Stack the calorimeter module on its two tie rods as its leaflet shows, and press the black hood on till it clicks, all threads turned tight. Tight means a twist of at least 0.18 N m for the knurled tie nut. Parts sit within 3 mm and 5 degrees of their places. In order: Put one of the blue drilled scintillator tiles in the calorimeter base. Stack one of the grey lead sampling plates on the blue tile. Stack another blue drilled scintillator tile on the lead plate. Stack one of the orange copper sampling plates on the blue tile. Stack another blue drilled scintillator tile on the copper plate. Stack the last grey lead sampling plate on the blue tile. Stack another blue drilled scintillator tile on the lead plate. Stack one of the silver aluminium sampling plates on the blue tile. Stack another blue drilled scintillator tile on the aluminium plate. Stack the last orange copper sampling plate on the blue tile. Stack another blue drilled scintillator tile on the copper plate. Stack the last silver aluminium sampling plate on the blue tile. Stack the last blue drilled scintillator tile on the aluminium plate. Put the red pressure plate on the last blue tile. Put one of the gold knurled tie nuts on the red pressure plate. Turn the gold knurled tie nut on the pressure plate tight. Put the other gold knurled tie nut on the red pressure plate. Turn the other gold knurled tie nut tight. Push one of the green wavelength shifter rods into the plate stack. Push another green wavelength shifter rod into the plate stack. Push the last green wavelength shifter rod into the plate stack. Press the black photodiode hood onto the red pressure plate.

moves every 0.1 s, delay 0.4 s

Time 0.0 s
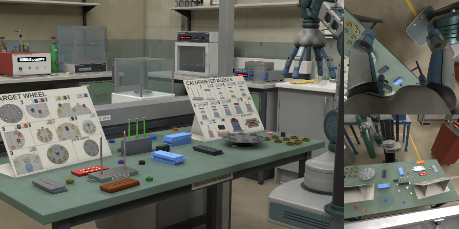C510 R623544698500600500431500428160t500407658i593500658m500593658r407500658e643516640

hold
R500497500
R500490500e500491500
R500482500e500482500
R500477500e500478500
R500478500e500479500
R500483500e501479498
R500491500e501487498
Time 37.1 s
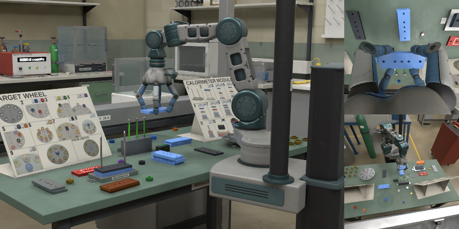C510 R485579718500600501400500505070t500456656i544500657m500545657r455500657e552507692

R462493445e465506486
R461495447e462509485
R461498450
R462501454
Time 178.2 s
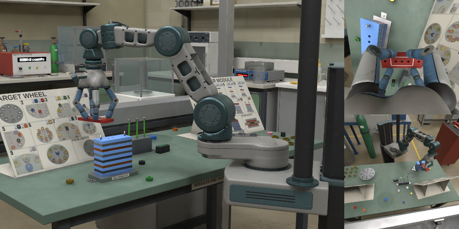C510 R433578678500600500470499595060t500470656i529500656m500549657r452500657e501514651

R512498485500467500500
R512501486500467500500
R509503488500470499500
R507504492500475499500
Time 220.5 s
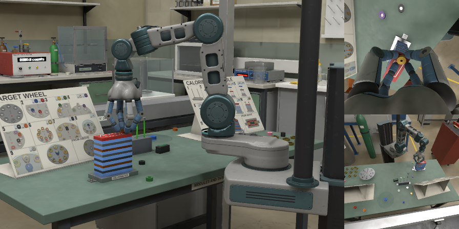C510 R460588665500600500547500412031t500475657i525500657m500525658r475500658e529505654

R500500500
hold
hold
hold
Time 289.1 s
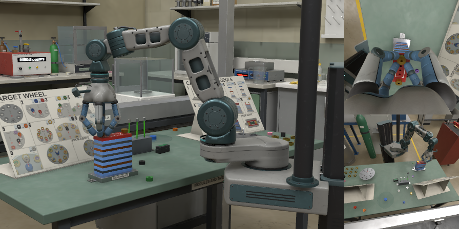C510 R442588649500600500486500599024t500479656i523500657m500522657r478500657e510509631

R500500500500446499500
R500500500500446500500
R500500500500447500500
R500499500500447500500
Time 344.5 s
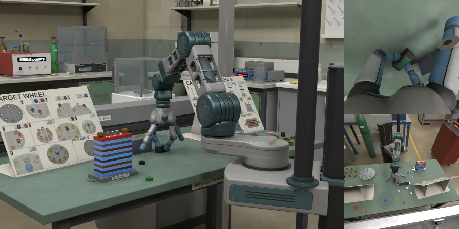C510 R492622744501600500424501565019t500483656i619500642m500521657r381500642e519519689

R500478499i493500504r507500504
R499470497i493500504r507500504
R496466493i492500504r507500504
R489463481500501500500i493500504r507500503
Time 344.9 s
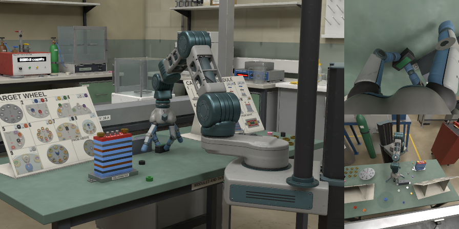C510 R492622744501600500424501565019t500483656i611500648m500521657r389500649e519519689

R482462468500502500500
R476463459500502500500
R474465455499502500500
R474467453499502500500
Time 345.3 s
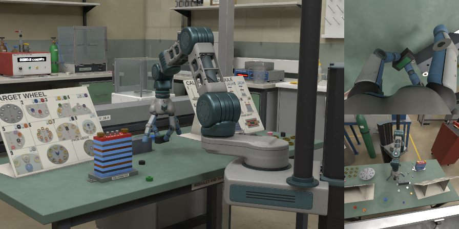C510 R492612743500600500424500565019t500483656i603500653m500521657r397500653e521515684

R474469451499502500500
R474470450499502500500
R474471450499502500500
R473472450500502500500
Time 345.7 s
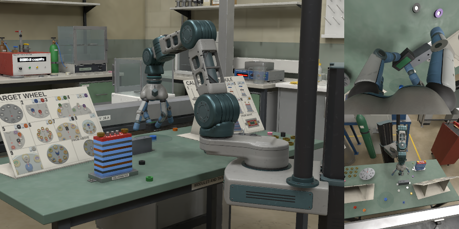C510 R482595727500600501426500568019t500483656i598500656m500521657r403500655e521509669

R474473449500502500500
R474476448499502500500
R474481447499503500500
R475488446
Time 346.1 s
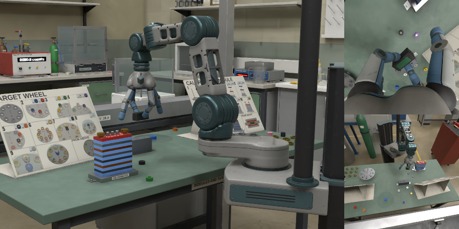C510 R472583709500600500428500570019t500483656i598500656m500521657r403500655e522507655

R478495448500502499500
R483501460500502500500
R489505473499502500500t500523486m500460471
R495506486
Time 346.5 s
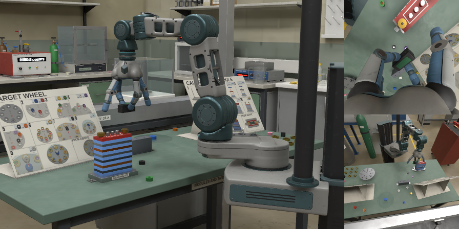C510 R459571684500600500431499573019t500483656i598500656m500521657r403500655e520506645

R498505495
hold
hold
R500500501
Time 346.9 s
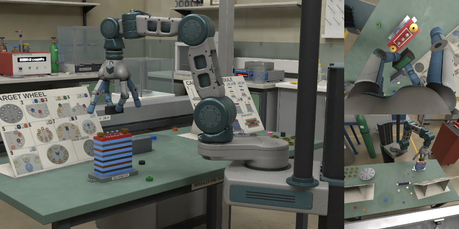C510 R452571666500600500434500575019t500483656i598500656m500521657r403500655e518506638

hold
hold
R501505493
R501512486
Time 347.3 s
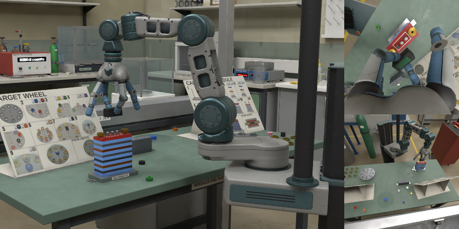C510 R451572665500600500434500575019t500483656i598500656m500521657r403500655e518507638

R501519482
R501523483e502500487
R501521489500501500500
R501515494
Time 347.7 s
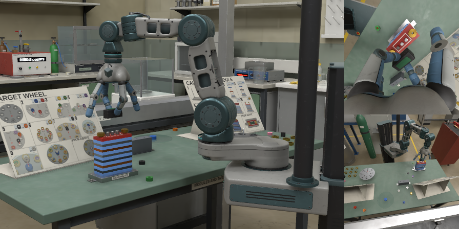C510 R451574663500600500434500575019t500483656i598500656m500521657r403500655e518506637

R501512500
R500510501
R500506500
hold
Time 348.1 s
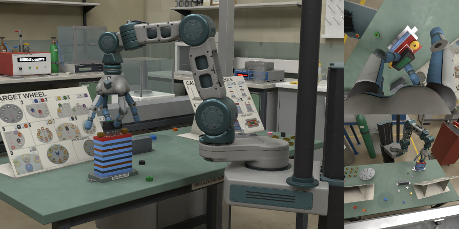C510 R451583657500600500434500575019t500483656i598500656m500521657r403500655e518506633

Rt500522487m500460470
hold
hold
R500503500
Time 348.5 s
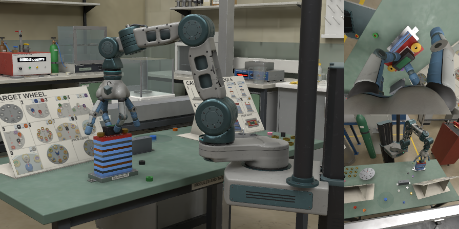C510 R451586657500600500434500575019t500483656i598500656m500521657r403500655e518507633

R500507500
R500509499
R500510499
R500510499
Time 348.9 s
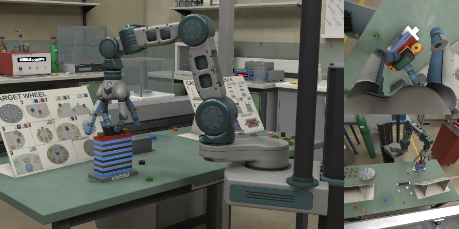C510 R451586657500600500434500575019t500483656i598500656m500521657r403500655e518507633

R500510499t500525484m500463474
hold
hold
hold
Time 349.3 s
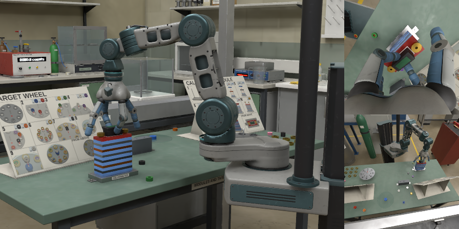C510 R451587657499600500435499576019t500482656i598500656m500520656r403500655e518507633

R500505499
R500501499
R500498499
R500496499
R500496499
hold
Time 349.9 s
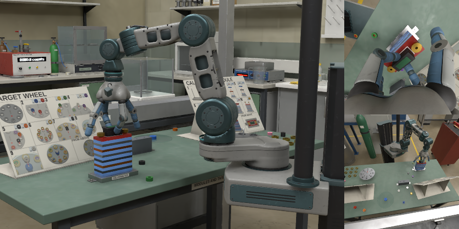C510 R451587657499600500435499576019t500483656i598500656m500521656r403500655e518507633

hold
R500498499t500513493m500479489
R500499499t500500499m500500499
Rt500498500m500502500
R500498499t500496500m500504500
R500492499t500488501i508500496m500510500r492500496
R500483500t500476501i515500491m500524499r483500491
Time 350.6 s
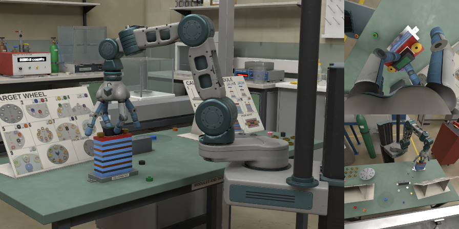C510 R451587657500600500435500576020t500483656i598500656m500521657r403500655e518507633

R500474501i518500488m500519500r484500491
R500467501i517500488m500511500r483500489
R500461500t500496500i512500491r488500491
R500460500i508500494r491500493
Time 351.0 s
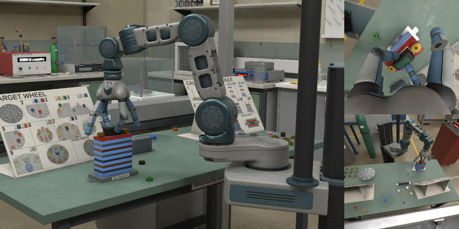C510 R451586657500600500434500575031t500477656i599500655m500527657r401500655e518507633

R500468500i504500496
R500479500
R500490500i501500499r498500498
Rr499500499
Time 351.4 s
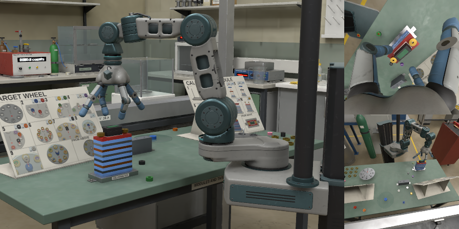C510 R451572657500600500434500575069t500456657i619500642m500544657r381500643e520506633

hold
hold
hold
hold
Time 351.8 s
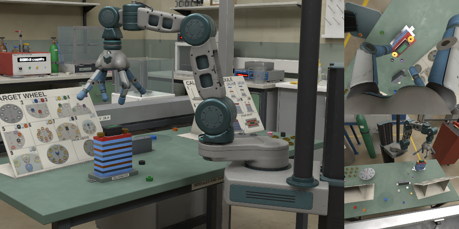C510 R451562657500600500434500575069t500456657i624500639m500544657r377500639e519506634

hold
hold
hold
hold
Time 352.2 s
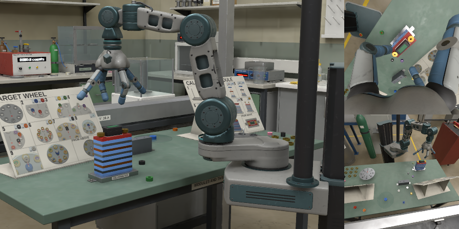C510 R451562657500600500434500575069t500456657i624500638m500544657r376500638e519506634

hold
hold
hold
hold
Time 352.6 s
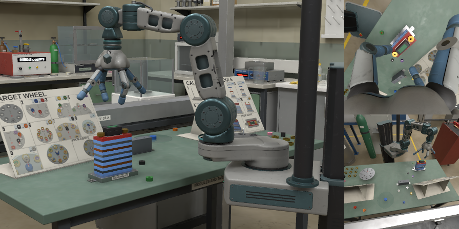C510 R451562657500600500434500575069t500456657i624500638m500544657r376500638e519506634

done
